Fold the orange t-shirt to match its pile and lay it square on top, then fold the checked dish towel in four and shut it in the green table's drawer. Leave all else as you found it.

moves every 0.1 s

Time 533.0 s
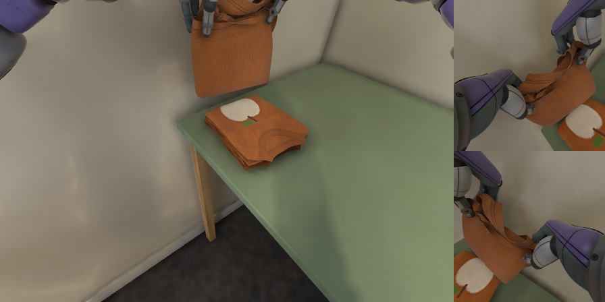C546 R521528376490599512435484575002t518541623i521559626m504557624r487553622e564516291 L489528356495599516528516405005t515461623i521442625m504441624r487446622e434514300 E506546

R500509503503498503500t499514495i499488496m501496499 L501509500504498501500
R503513499506500504500t498507498i500492498m501498500 L502513498506499502500e493498498
R504516496508500506500r500499500 L503516495509500503500
R505517493508500507500t499510497i499490497m500497499 L504516493510500503500t501491497i499506498m500503499
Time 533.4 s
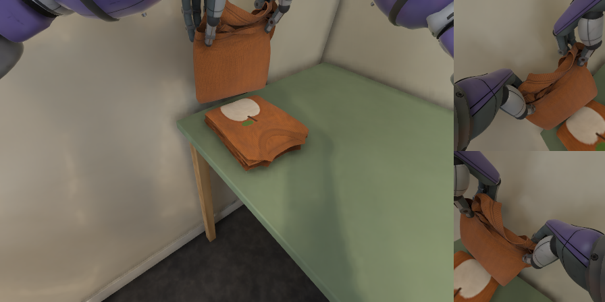C546 R521533377483597519435475571002t518540624i521559626m504557625r487553622e571524290 L490533356492597525531526408005t515461623i521442625m504441624r487446622e433515299 E506546

R506516491508500508500t499511496r500499500 L505516491509500503500t501492497
R508515489507500507500t499513495i499488496m500495498 L506515489509500503500
R509513487506500506500t500516494i500487495r500499500e528524484 L508513486509500503500i500506498
R510512485506500506500t499513495i500488496e527521483 L510512484508500503500e505498501
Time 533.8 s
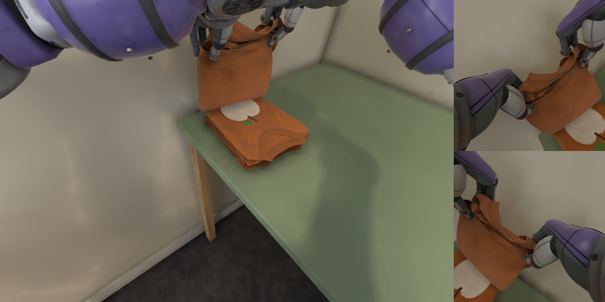C546 R524539373474592529438461568002t518541624i521559626m504557625r487552622e584536285 L492539352488592537529539413004t515461623i521441625m504441624r487446622e432519300 E506546

R510511484505500505500t499511496i499490496m500496498e524519483 L510511485506500502500m500502500e506491500
R510511485504499504500t499513495i499488496e521518483 L510510485505500502500t501493498e507488500
R509511485504499504500t499509497i499490497 L509510485505500502500e509488500
R510511486504500504500m500497499 L510510485505500502500e511488500
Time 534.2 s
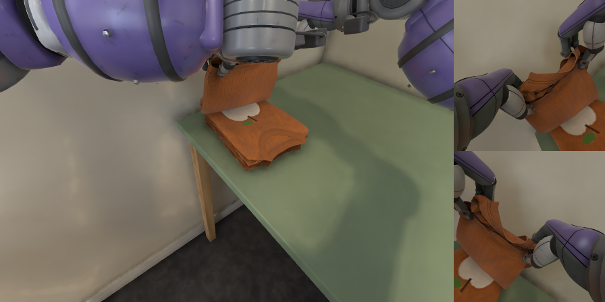C546 R528543367468588535440453565002t518541624i521559626m504557625r487551622e593544278 L497543346485588545528548417005t515461623i521441625m504441625r487446622e435514300 E506546

R510510486504500504500 L509511486504500502500t501492498e511489500
R509512487504500504500m500496499 L509512487504500501500e512490500
R508513488503500503500t499510496r500499500 L507513488504500501500i500507498e514488499
R508515489503500503500 L507514488504500502500m500503499r500501500e517489499
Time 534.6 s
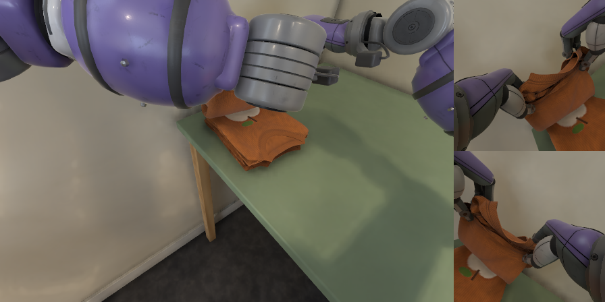C546 R531549362464584540443446562002t517540624i521559626m504556626r487551622e600550270 L500549341483584551527554420004t515460623i521441625m504441625r487446622e440510300 E506546

R507514489503500503500 L507514488504500502500t501492497e517490499
R506515490503499503500 L507514489504500501500e518492499
R506512492503499503500 L506512491503500501500e518494499
R505510494502500502500 L504510493502500501500e512498500
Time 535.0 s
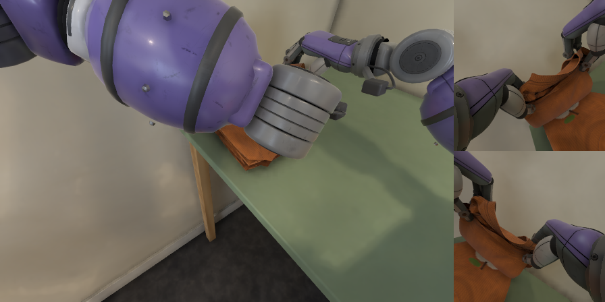C546 R534554358460581544445441559002t517540624i521559626m504556626r487550622e604554264 L503554337481581556525559423004t515460623i521441625m504441625r487446622e447506299 E506546

R503508495 L503508496e509500500
R501505497 L501505498501500500500e505501500
Le502501500
hold
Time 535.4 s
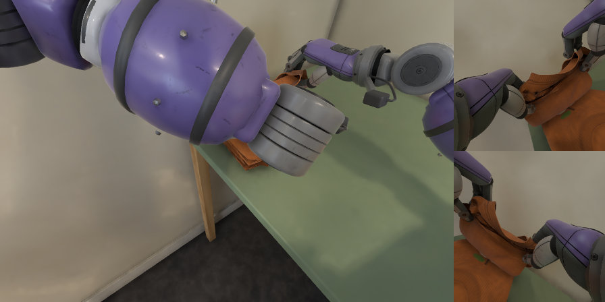C546 R535556356460580544446440559002t517540624i521559626m504556626r487550622e605556262 L503555336481580557525560424004t515460623i521441625m504441625r487446622e449506299 E506546

hold
L500500500
hold
L500500499
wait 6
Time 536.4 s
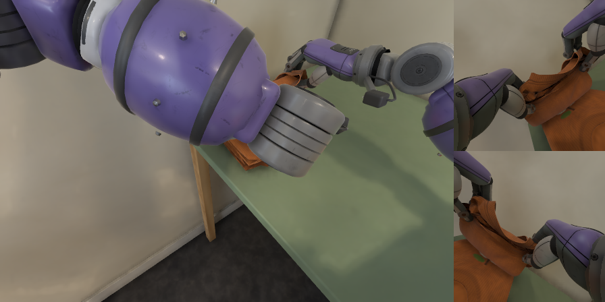C546 R535556356460580544446440559002t517540624i521559626m504556626r487550622e605556262 L503556335481580557525560424004t515460623i521441625m504441625r487446622e449506300 E506546

Re504492499
Re508482498
Re510476498
Re510475498
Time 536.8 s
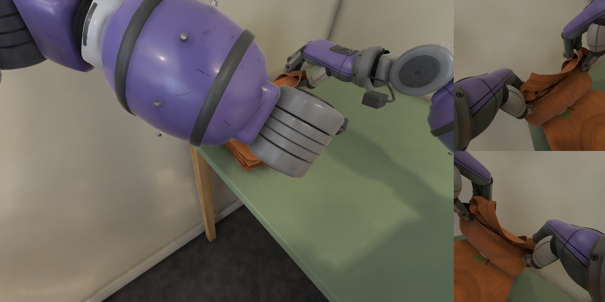C546 R535556356460580544446440559002t517540624i521559626m504556626r487550622e607550262 L503556336481580557525560424004t515460623i521441625m504441625r487446622e449507300 E506546

Re509475498
Re507476499 L500500500
Re505475500
Re505477498
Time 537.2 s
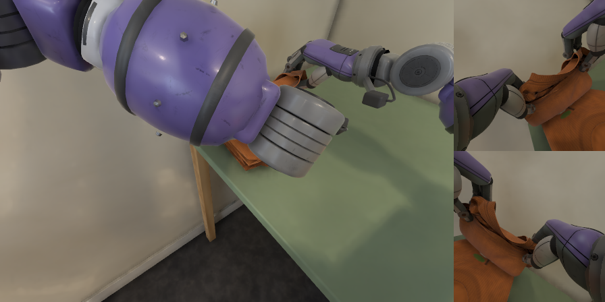C546 R535556356460580544446440559002t517540624i521559626m504556626r487550622e610540261 L503556335481580557525560424004t515460623i521441625m504441625r487446622e449507300 E506546

Re503479499
Re501482501
hold
hold
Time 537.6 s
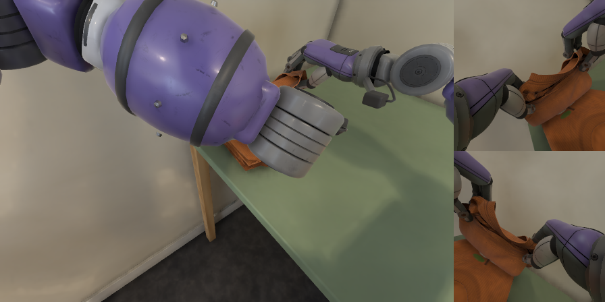C546 R535556356460580544446440559002t517540624i521559626m504556626r487550622e611533261 L504556335481580557525560424004t515460623i521441625m504441625r487446622e449507300 E506546

hold
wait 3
R501502499500500501500 L501502499
R502505497501500501500 L502505498501500500500
R504508496501500501500 L503508496e509501500
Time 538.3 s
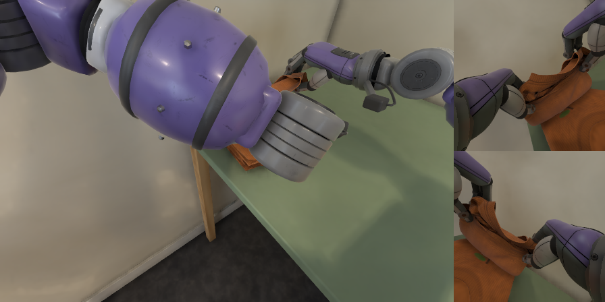C546 R535557356459580545446439559002t517540624i521559626m504556626r487550622e611534261 L504557335481580557525560424004t515460623i521441625m504441625r487446622e450507300 E506546

R504510495501500501500 L504510495502500501500e512500500
R505511495502500502500 L505511495502500501500e514497499
R505513494502500502500 L505513495503500501500e518497498
R506514494502500502500 L505513494503500501500e521497497
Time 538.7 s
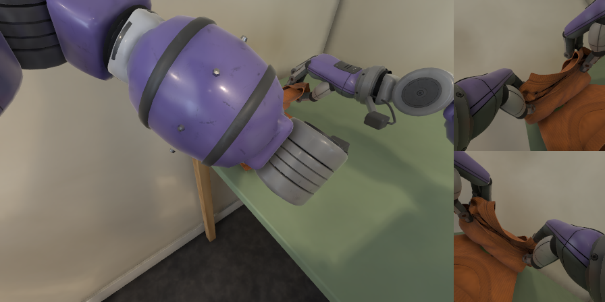C546 R537562353457577547448437557002t517540624i521559626m504556626r487550622e613537258 L506562333480577561524564427004t515460623i521441625m504441625r487446622e456506299 E506546

R505514494503500503500 L505513494503500501500e520497497
R505514494503500503500 L505513494503500501500e520498497
R505515495503500503500 L505514494503500501500e522499496
R504513495503500503500 L504514494504500501500e524500495
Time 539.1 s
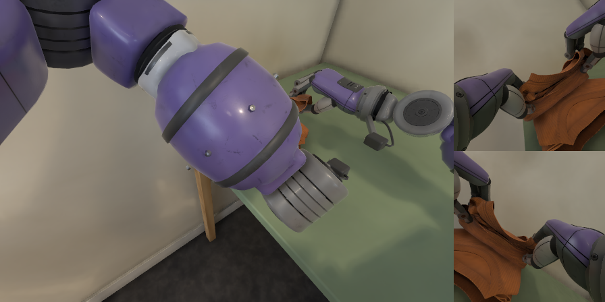C546 R539568351454573550451432554002t517540624i521559626m504556626r487550622e614545254 L508567331479574564524567430004t515460623i521441625m504441625r487446622e465506298 E506546

R503513495503499502500 L504513495504500502500e522499495
R503509496503500502500 L503509497503500501500e518499495
R502508498502500502500 L502506498502500501500e511499497
L500503499e505502499
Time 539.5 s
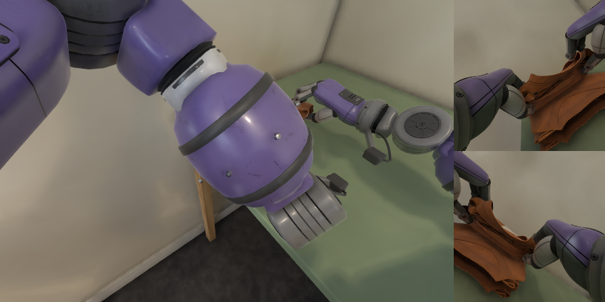C546 R540571350452570552453429552002t517541624i521559626m503556626r487550622e614553250 L509571330478571567522571433004t515460623i521441625m504441625r487446622e472505296 E506546

R500502500 L500502499e502502500
Le500500500
hold
hold
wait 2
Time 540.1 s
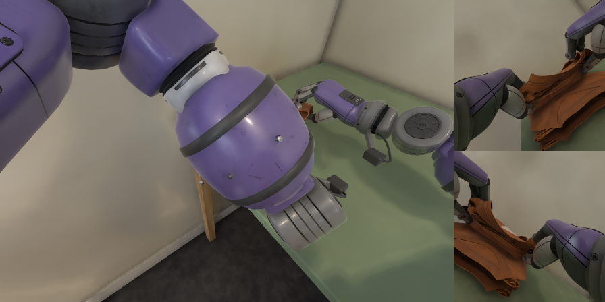C546 R540571350452570552452429552002t517541624i521559626m503556626r487550622e613554250 L509571329478571567522571433004t515460623i521441625m504441625r487446622e472506296 E506546

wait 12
R499500501 L500499501
R499499502t499508497i500491497m501497498r500501500 L499499502
R498498503t498502499i500495498m501500499r500505500 L499498503t501495499i499506499r500499500
R498498502t498496501i500499499m500502500r500508500 L499498503t500502500i499501499m500500499r500495500e495501502
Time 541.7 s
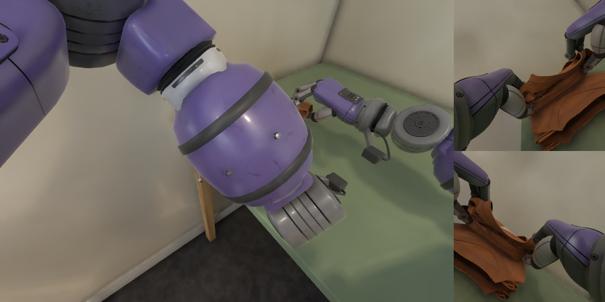C546 R539570351452570552452429552003t517539624i521558626m504557625r487553622e613553251 L509570330478571567522571433005t515461624i521441626m504441625r487446622e472505296 E506546

R497498502t498492501i500503499m500505500r500507499 L499497503t500507501i500498500m500497500r500492500e495502502
R498497502t498495500i500501499m500503499r500505500 L499498503m500498500r500494500e495502502
R498497502t499491500i500506500m500506500r500508500 L499498502t500509501i500495500m500495501r500493500
R499497501t499497500i500502500m500502500r500504500 L500498502t500504500i500497500m500498500r500497500
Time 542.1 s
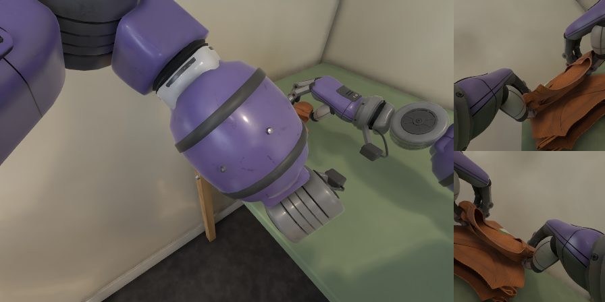C546 R539569351452570552452429552017t515530624i521563625m504563625r487562622e613552252 L508570331477571567522571433018t515470625i521437625m504437626r487437622e470506297 E506546

R499498500t500495500i500505500m500505500r500506500 L500498501t500504500i500496500m500496500r500496500
R499498499500501499500t500499500i500502500m500502500r500503500 L500498501t500501500i500498500m500498500r500498500
R500499498499501499500t500497500i500503500m500503500r500503500 L501498499t500502500i500497500m500497500r500497500
R502499496499500499500i500502500m500502500r500502500 L502499496499500499500t500502500
